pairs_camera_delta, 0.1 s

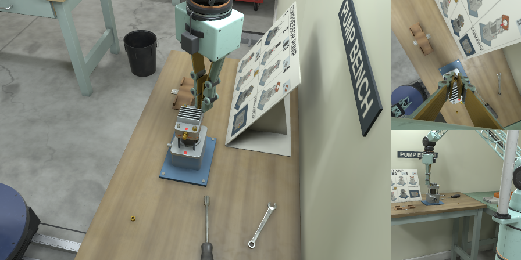R 22 -73 798, -2 68 73, 69 54 -48, 9. Base. Camera 725, 2 -68 -74

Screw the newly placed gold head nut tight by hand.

position x=-4 y=-2 z=+1 rotation rx=+0.4 ry=-13.2 rz=-14.4 grip=+5
